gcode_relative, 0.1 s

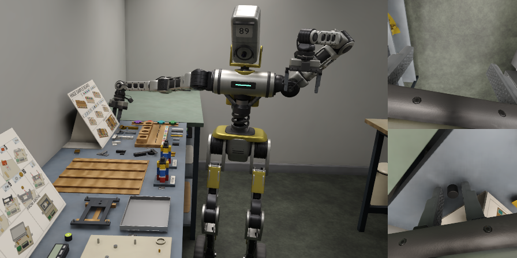R -138 -748 12, 24 -10 -97, 39 92 0, 28. L 326 238 352, 0 0 -100, 0 100 0, 110. Base. Camera 1791 24 595, -95 -14 -29, -16 99 4

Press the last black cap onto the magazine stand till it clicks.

T1 G91 G1 X0.1 Y0.1 Z-0.5 A0.0 B0.0 C0.0 S0.0
